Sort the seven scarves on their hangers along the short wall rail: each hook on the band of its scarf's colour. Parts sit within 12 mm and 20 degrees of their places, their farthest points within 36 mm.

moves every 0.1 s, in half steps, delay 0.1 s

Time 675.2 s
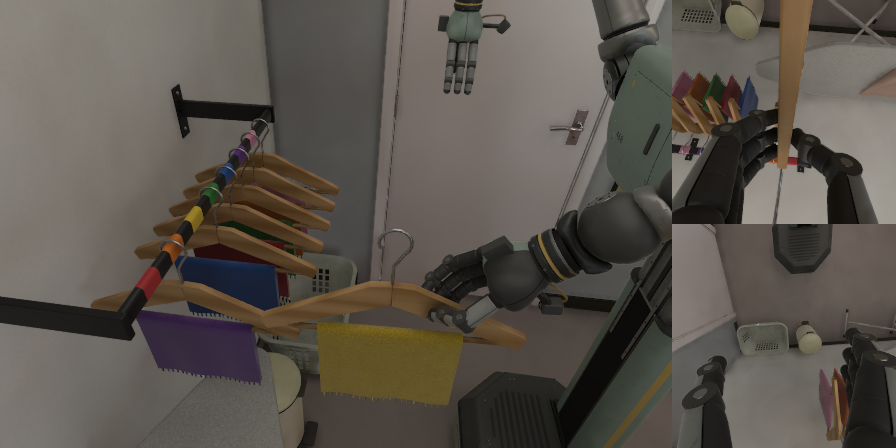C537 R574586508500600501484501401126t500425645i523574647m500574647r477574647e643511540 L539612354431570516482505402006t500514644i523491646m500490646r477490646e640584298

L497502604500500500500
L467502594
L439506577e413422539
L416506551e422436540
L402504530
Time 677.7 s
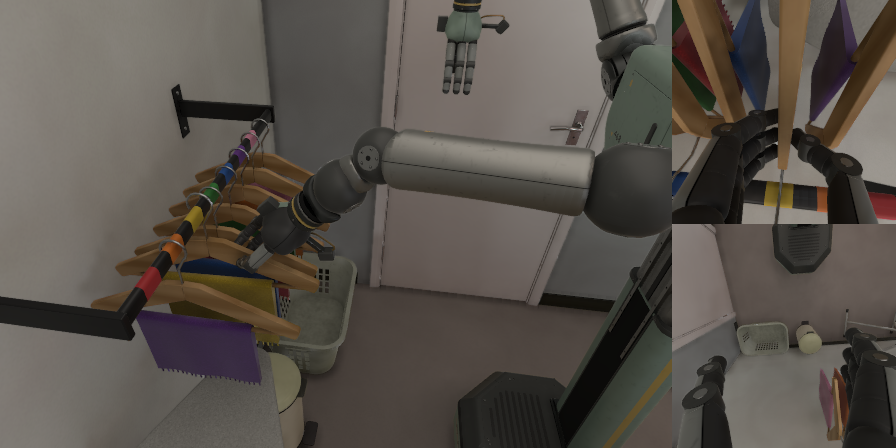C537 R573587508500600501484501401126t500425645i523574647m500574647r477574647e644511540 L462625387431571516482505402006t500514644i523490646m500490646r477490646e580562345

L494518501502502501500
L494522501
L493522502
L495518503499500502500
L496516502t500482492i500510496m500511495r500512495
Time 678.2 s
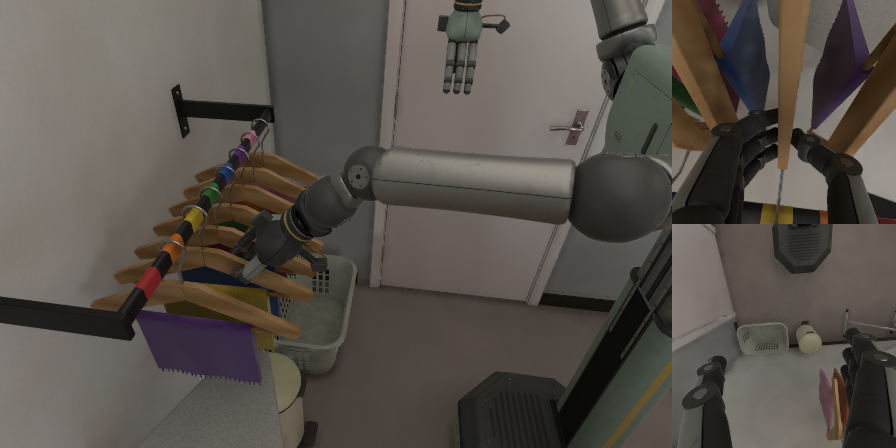C537 R573587508500600501484501401126t500425645i523574647m500574647r477574647e644511540 L459632387431571517481505402006t500514644i523490646m500490646r477490646e578566347

L499508502500500500500t500494498i500504499m500504499r500504499
L503504502t500501500i500499500m500499500r500499500
hold
Li500499500m500499500r500499500
Lt500500499i500499500m500499500r500499500
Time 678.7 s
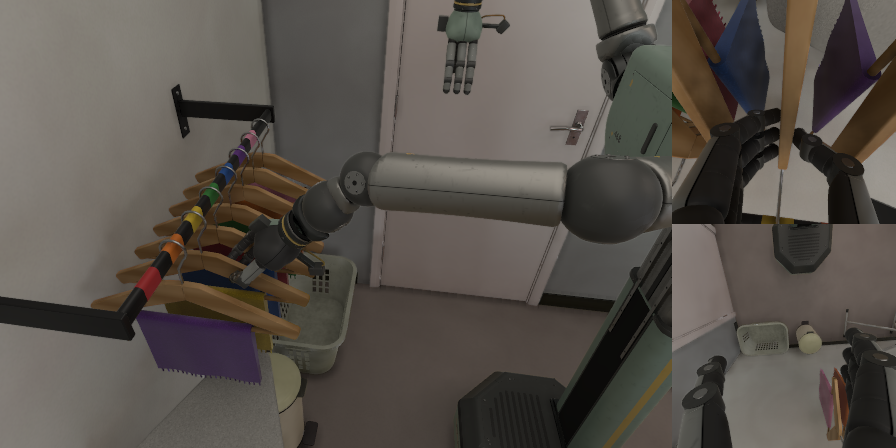C537 R574587508500600501484501401126t500425645i523574647m500574647r477574647e644511540 L459633387431571517481505402010t500517645i523489647m500489647r477489646e577567348

Lt500502500i500497500m500497500r500497500
Lt500507500i500490500m500491500r500491500
Lt500511500i500488500m500489500r500489500
Lt500508500
Lt500504500i500495500
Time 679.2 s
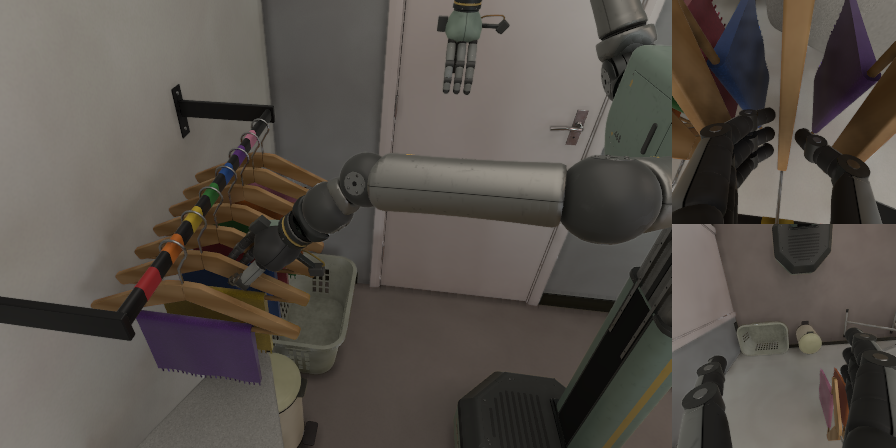C537 R573587508500600501484501401126t500425645i523574647m500574647r477574647e644511540 L459633387431571517481505402028t500525645i523478647m500479647r477479646e577567348

L506494499
L514480498
L524462499
L535442497e518466481
L545428505e525456479
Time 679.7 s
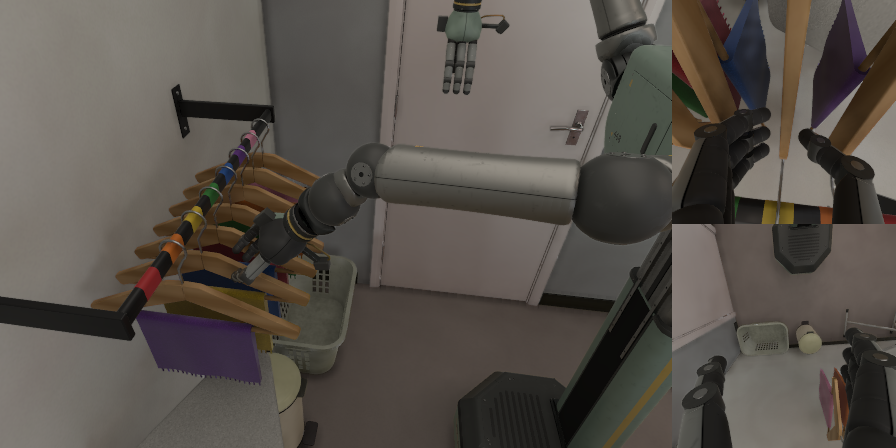C537 R573587508500600501484501401126t500425645i523574647m500574647r477574647e644511540 L463626386431571517481505402031t500526645i523477647m500477647r477477646e581562343

L541442538
L533466574
L524488598498498499500
L517498608
L512506598e473494563
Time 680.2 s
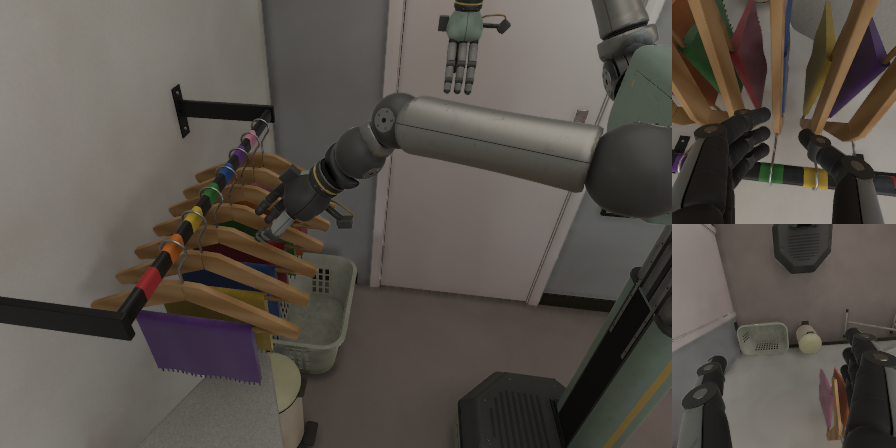C537 R573587508500600501484501401126t500425645i523574647m500574647r477574647e644511540 L471618406431571516482505402031t500526645i523477647m500477647r477477646e579557349

L511508590e475498564
L508508567e479506552
L504510547e484506543
L501506524e489506527
L502502507
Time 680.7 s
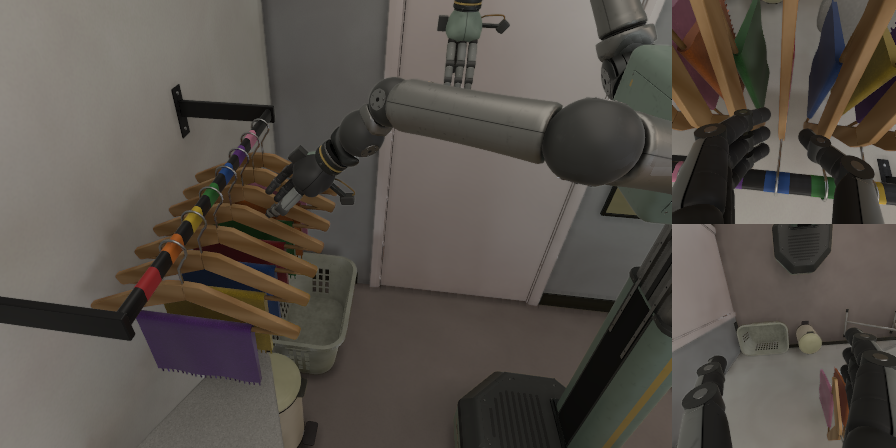C537 R574587508500600501484501401126t500425645i523574647m500574647r477574647e644511540 L471621423431571516482505402031t500526645i523477647m500477647r477477646e575557361

hold
hold
hold
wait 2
L501498498
hold
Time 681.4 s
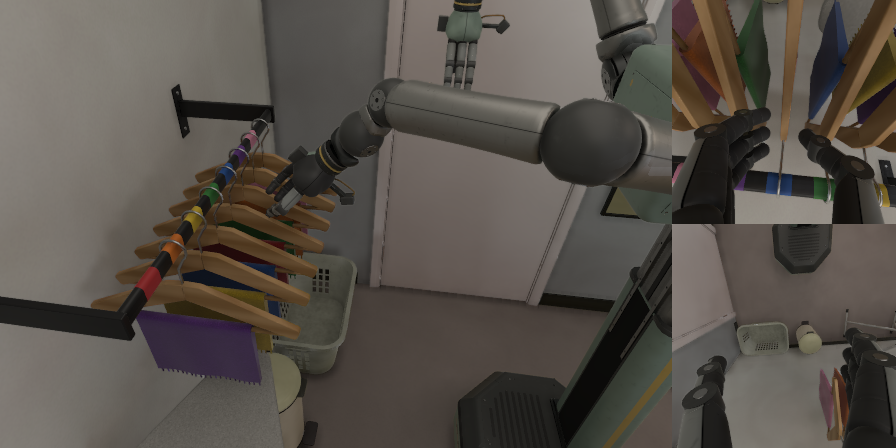C537 R574587508500600501484501401126t500425645i523574647m500574647r477574647e644511540 L472621423431571516482505402031t500526645i523477647m500477647r477477646e575557361

hold
hold
L493514502
L483530505t500498500i500502500m500502500r500501500
L481538505500498500500t500495500i500506500m500505500r500505500
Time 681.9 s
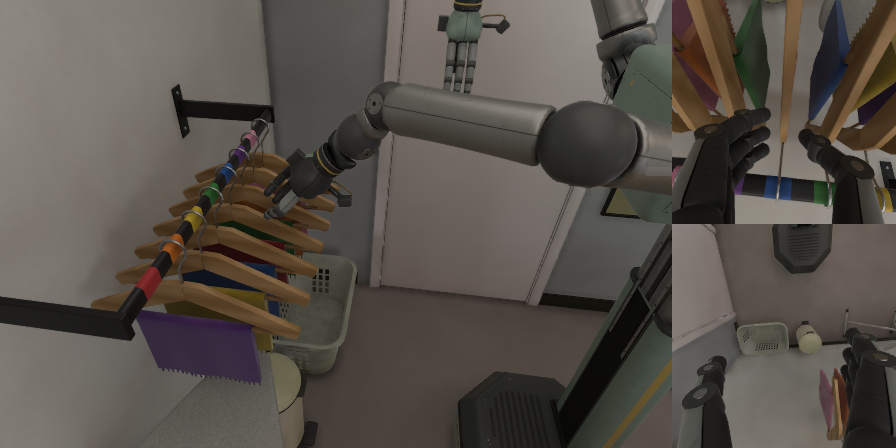C537 R574587508500600501484501401126t500425645i523574647m500574647r477574647e644511540 L469624423431571516482505402031t500525645i523477647m500477647r477477646e574559363

L478538505t500495500m500505500
L482534504t500495500i500506500m500505500r500505500
L487524500t500495500i500506500m500505500r500505500
L493514499t500495500i500506500m500505500r500505500
L497508500t500495500i500506500m500505500r500505500
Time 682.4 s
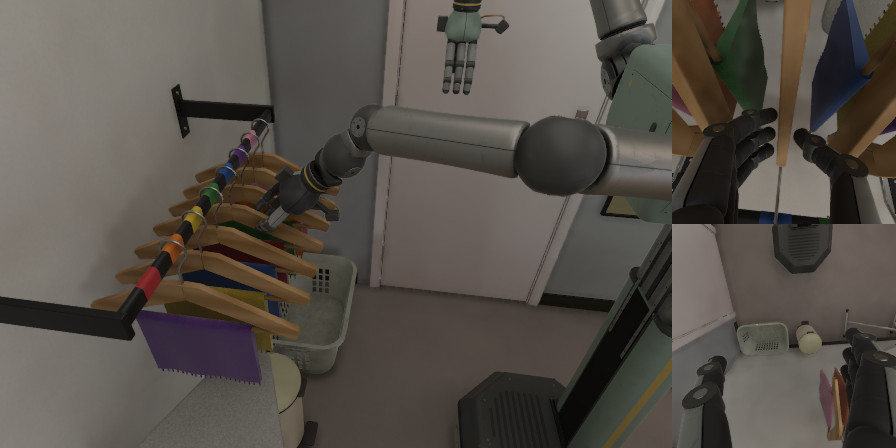C537 R573587508500600501484501401126t500425645i523574647m500574647r477574647e644511540 L464633424431571515483505402017t500519645i523485647m500484647r477484646e572565367

Lt500495500i500506500m500505500r500505500
Lt500495500i500506500m500505500r500505500
Lt500499500i500501500m500505500r500505500
Lm500503500r500501500
Lt500489495i500507497m500505498r500505498
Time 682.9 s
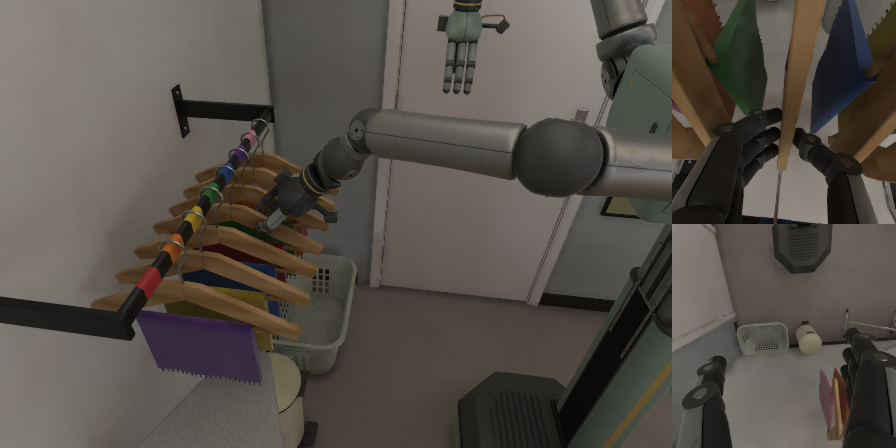C537 R573587508500600501484501401126t500425645i523574647m500574647r477574647e644511540 L464633424431571515483505402010t500517646i523489647m500489647r477489647e571565368

Lt500478490i500512495m500509496r500509496
Lt500472485i500516493m500514493r500513494
hold
Li500516493m500514493r500514494
L503496500
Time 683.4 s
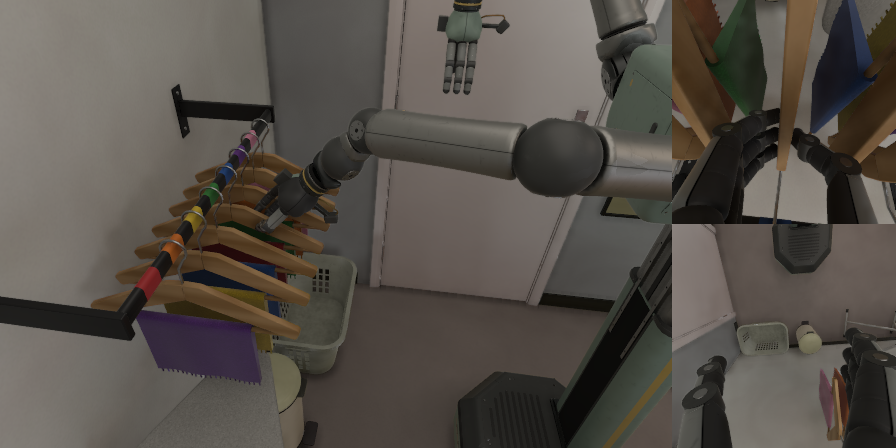C537 R573587508500600501484501401126t500425645i523574647m500574647r477574647e644511540 L464633424431571515483505402006t500514644i523491647m500490647r477489646e571565368

L506488499
L508478499
L511470499
L515470497
L518468496
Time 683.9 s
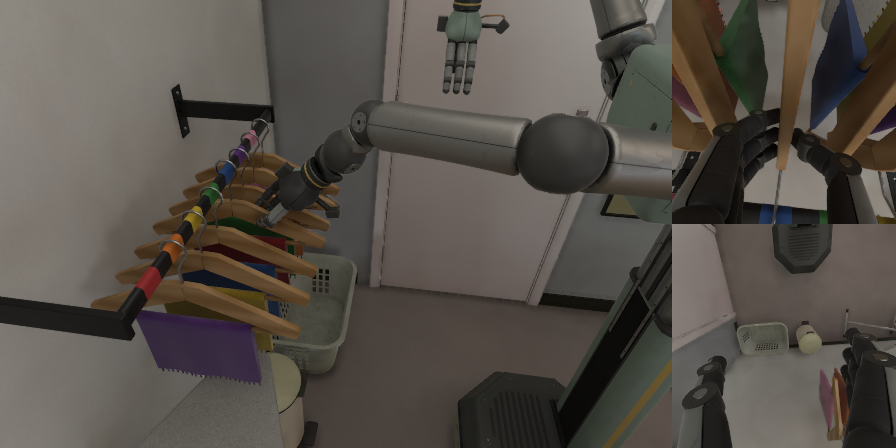C537 R573587508500600501484501401126t500425645i523574647m500574647r477574647e644511540 L465629423431571515483505402006t500514644i523491647m500490647r477489647e572562366

L520468498500502503500e506480492
L524474496
L527480495
L525488497
L520494498
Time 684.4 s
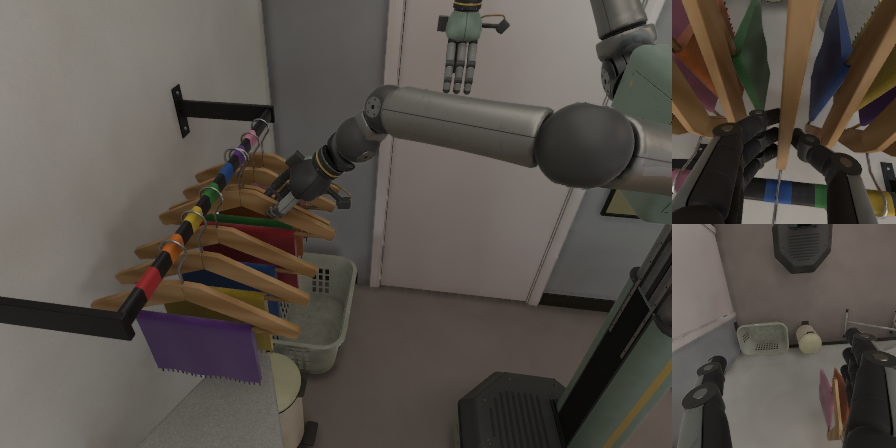C537 R574587508500600501484501401126t500425645i523574647m500574647r477574647e644511540 L471623423431571516482505402006t500514644i523491647m500490647r477489647e575558361

L511496499
hold
hold
L528494497
L556488493
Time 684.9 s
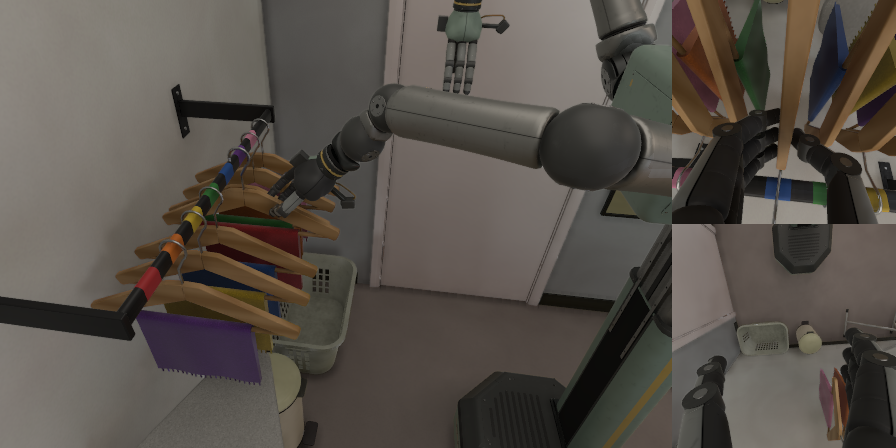C537 R573587508500600501484501401126t500425645i523574647m500574647r477574647e644511540 L474623422431571516482505402006t500514644i523491647m500490647r477489647e576557358

L580482486
L596478484e528478451
L605478483e531478451
L609478484e533480452
L609482484e532484456
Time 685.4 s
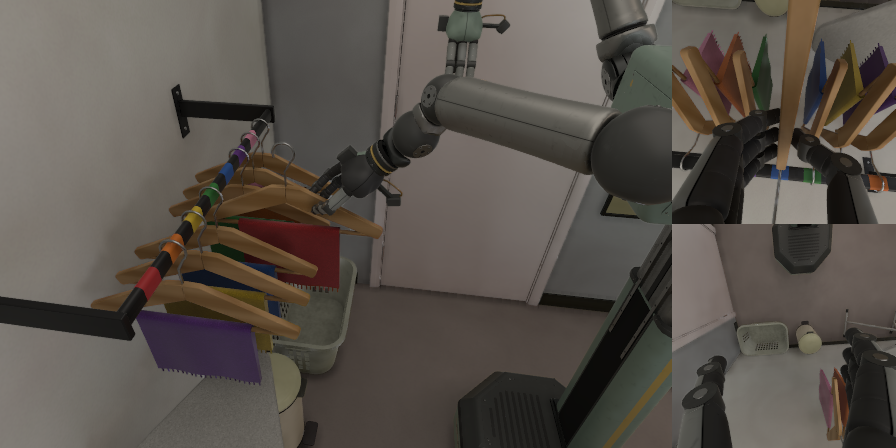C537 R574587508500600501484501401126t500425645i523574647m500574647r477574647e644511540 L499618418431570516482505402006t500514644i523491647m500490647r477489647e584552343

L606484485e530488462
L609484484e530486468
L608484483e529484472
L610486480e531484474
L605488473
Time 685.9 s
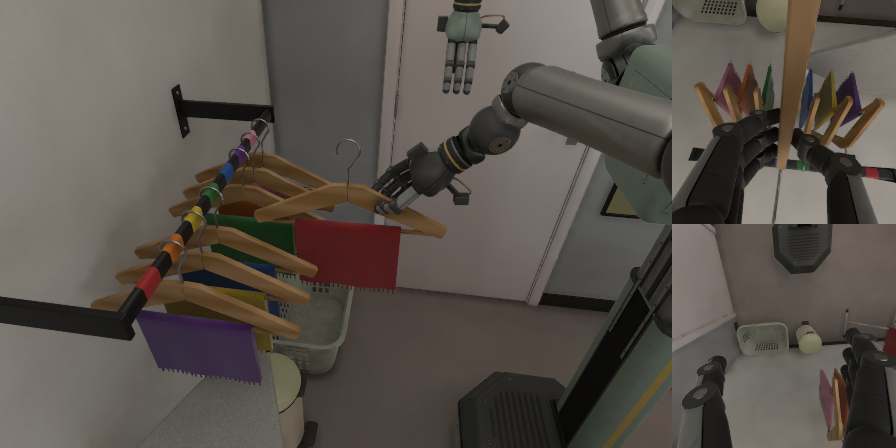C537 R573587508500600501484501401126t500425645i523574647m500574647r477574647e644511540 L528614414431570516482505402006t500514644i523491647m500490647r477489647e594548333

L594490455498498499500t500475487r500515493
L577490431
L545492411
L518496397
L499498392500500500500
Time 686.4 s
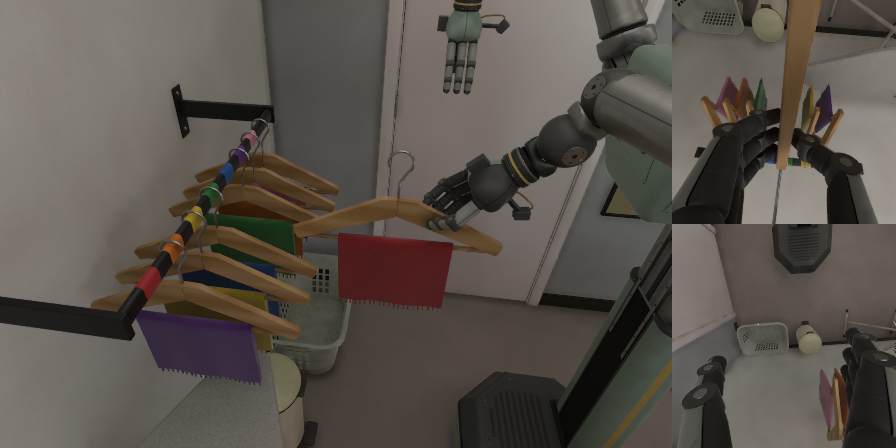C537 R574587508500600501484501401126t500425645i523574647m500574647r477574647e644511540 L544612394431570516483505402006t500514644i523491647m500490647r477489647e611557313

L489498392
L486496395
L487496398
L488494399
L487496398
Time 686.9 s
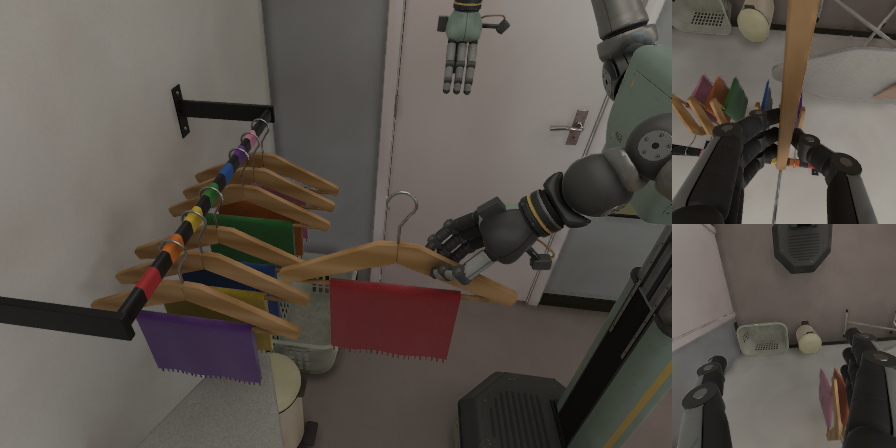C537 R573587508500600501484501401126t500425645i523574647m500574647r477574647e644511540 L540612364431571516483505402006t500514644i523491647m500490647r477489647e635579299

L479496397
L468498401e527532498
L444500423
L421504448
L406506480
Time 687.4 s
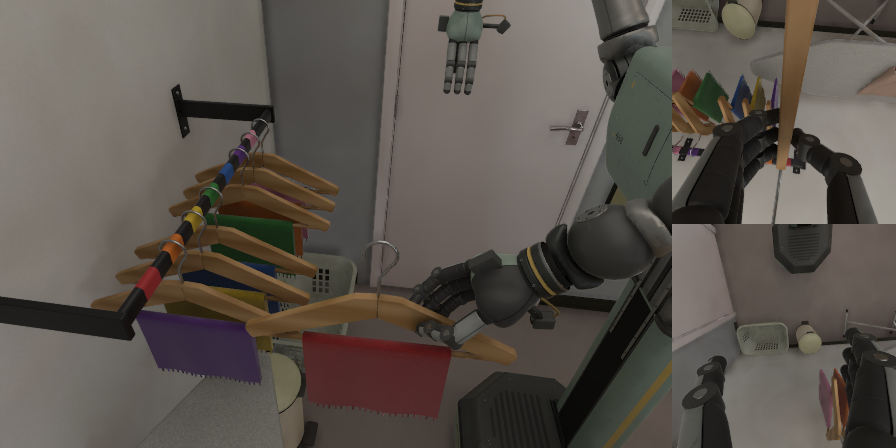C537 R574586508500600501484501401126t500425645i523574647m500574647r477574647e644511540 L527613340431571516482505402006t500514645i523491647m500490647r477489647e639583298

L398506503
L394506518e416440528
L395508524e413440536
L397508523e411444545
L397514521
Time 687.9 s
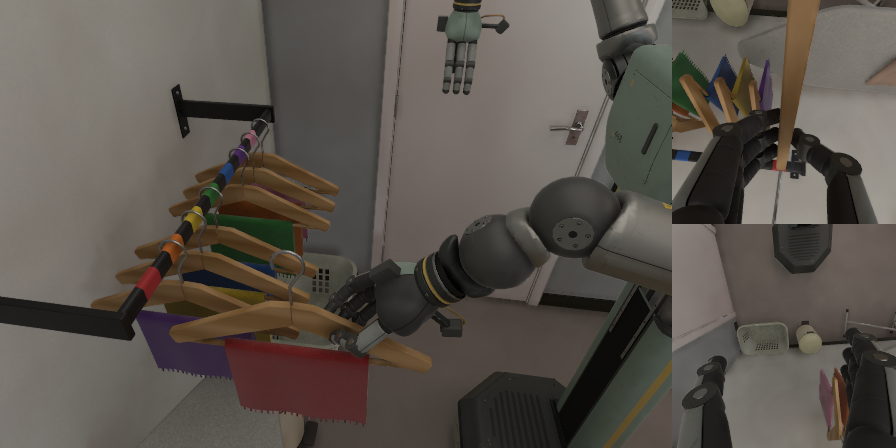C537 R573587508500600501484501401126t500425645i523574647m500574647r477574647e644511540 L498617342432571516483505402006t500514644i523491647m500490647r477489647e618568306

L397512521
L397516523
L398516526
L403514526
L424510522
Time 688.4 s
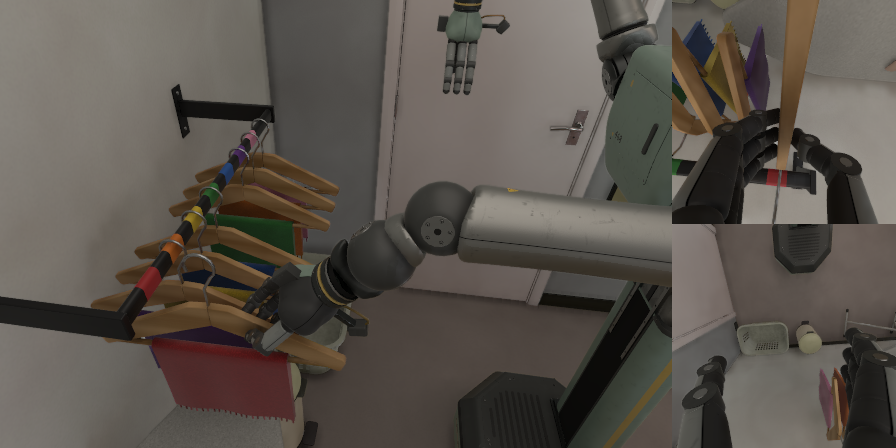C537 R573587508500600501484501401126t500425645i523574647m500574647r477574647e644511540 L469622346431571515483505402006t500514645i523491647m500490647r477489647e594564325

L447506519
L472502513
hold
L505496504502500501500
hold
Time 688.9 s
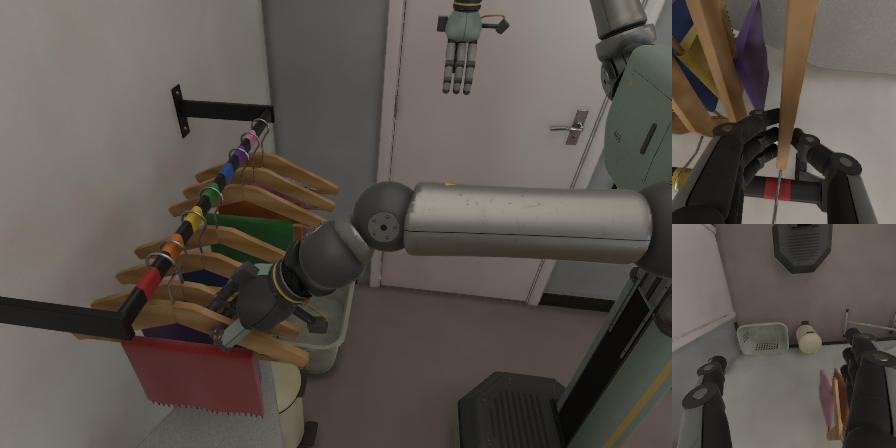C537 R574587508500600501484501401126t500425645i523574647m500574647r477574647e644511540 L461623348431571516483505402006t500514644i523491647m500490647r477489647e587565332

hold
hold
hold
L503496505
L503496505
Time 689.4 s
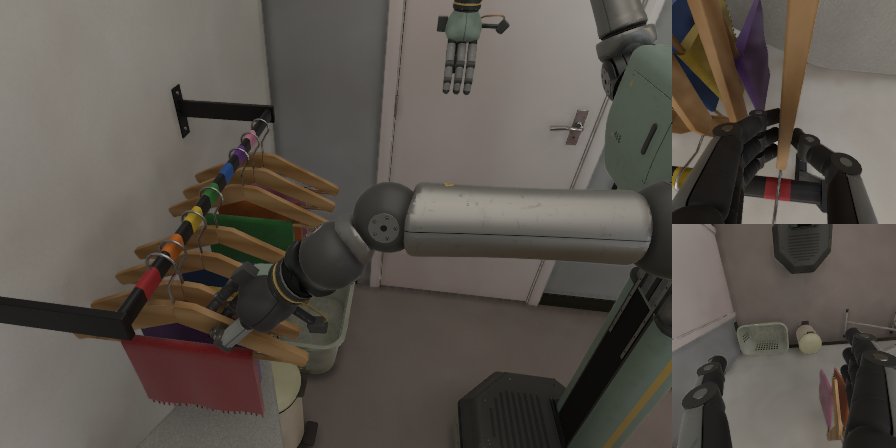C537 R573587508500600501484501401126t500425645i523574647m500574647r477574647e644511540 L461623348431571516483505402006t500514644i523491647m500490647r477489647e587565332

Li500515494m500515493r500516492
hold
hold
L491498505
L478500505
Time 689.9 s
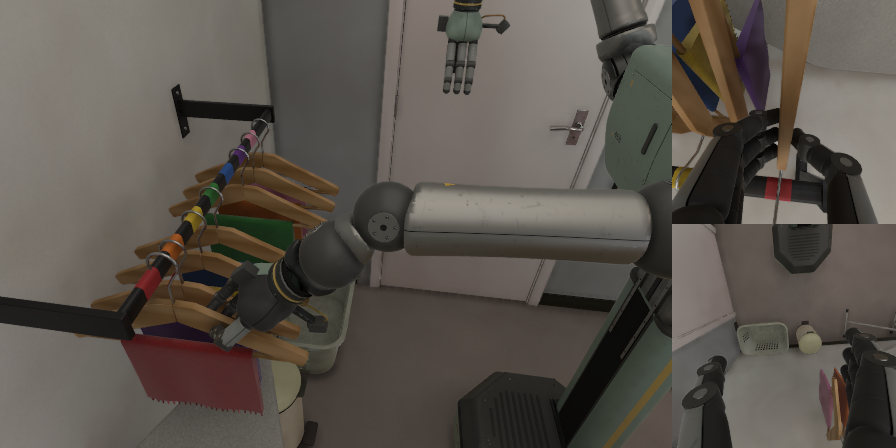C537 R574587508500600501484501401126t500425645i523574647m500574647r477574647e644511540 L460623348431571516483505402006t500514645i523491647m500490647r477490646e586566334

L475506509
L484510508
L492516504
L496518502
L496522502
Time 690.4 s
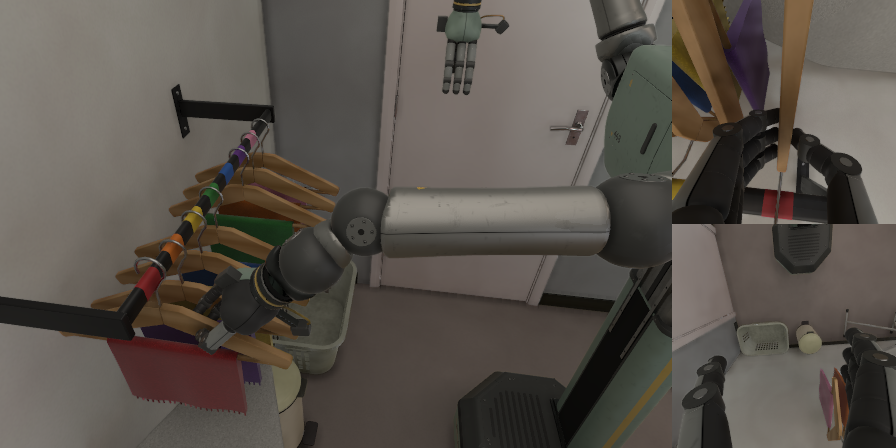C537 R573587508500600501484501401126t500425645i523574647m500574647r477574647e644511540 L455628349431571516483505402006t500514645i523491647m500490647r477490646e581569340

L495520503
L495518503499498502500
L496516505t500481491i500512495m500511495r500511495
L502508504500500500500t500493498i500504499m500504499r500504499
L505502504t500501500i500499500m500499500r500499500
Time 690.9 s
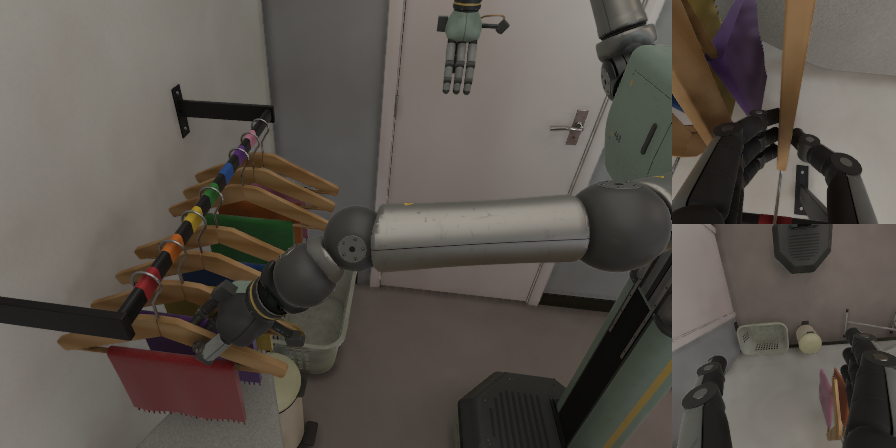C537 R573587508500600501484501401126t500425645i523574647m500574647r477574647e644511540 L453633349431571515483505402007t500514645i523491647m500490647r477489646e579572343

L506498502
Lt500500499
L504498501t500500499i500499499m500499499r500499499
Lt500502500i500497500m500497500r500497500
Lt500507500i500491500m500491500r500493500
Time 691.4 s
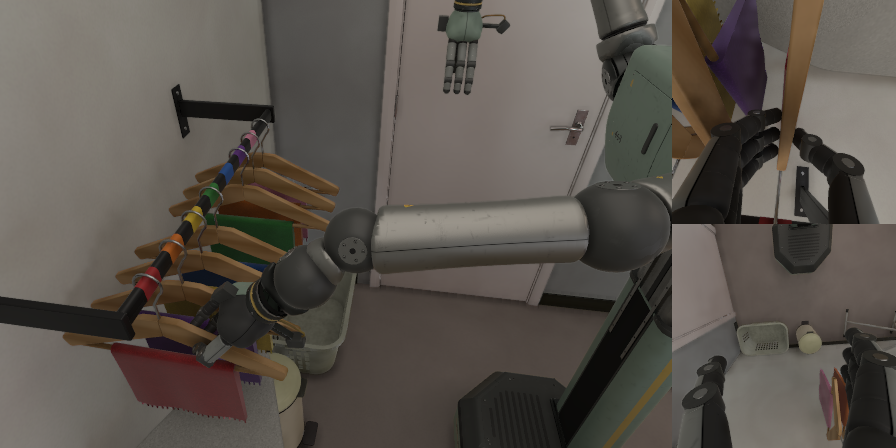C537 R573587508500600501484501401126t500425645i523574647m500574647r477574647e644511540 L453634349431571515483505402012t500517645i523488647m500488647r477487646e579573343

Lt500511500i500488500m500489500r500490500
Lt500509500
Lt500504500
L507496501
hold
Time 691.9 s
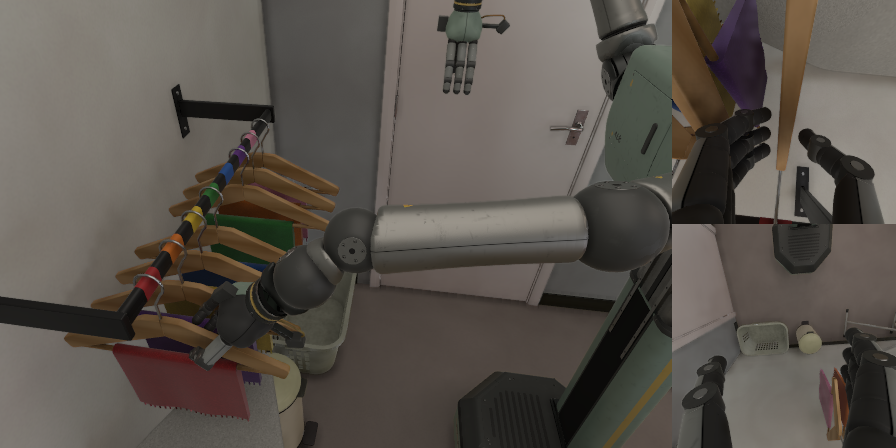C537 R573587508500600501484501401126t500425645i523574647m500574647r477574647e644511540 L453634349431571515483505402031t500526645i523477647m500477647r477477646e579573343

L506496499
L504496501
hold
hold
L514480501e507482495
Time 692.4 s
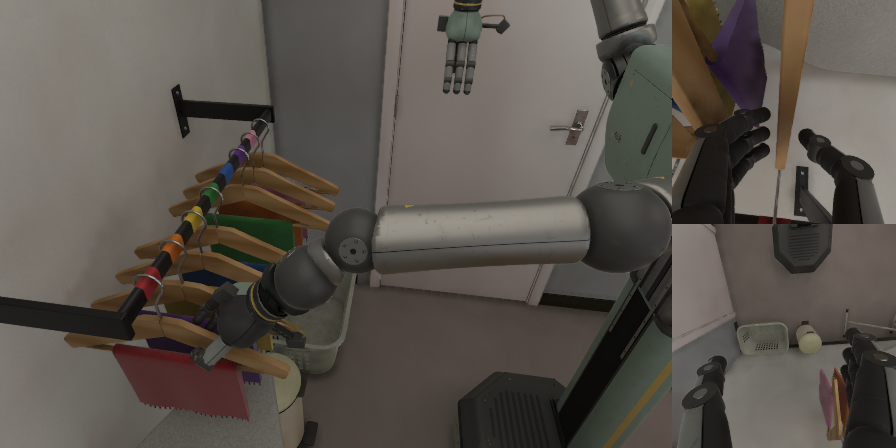C537 R573587508500600501484501401126t500425645i523574647m500574647r477574647e644511540 L453633349431571515483505402031t500525645i523476647m500477647r477477646e579572342

L526460500e516472480
L538440497e525468469
L546432503e528462468
L543444536
L533466572
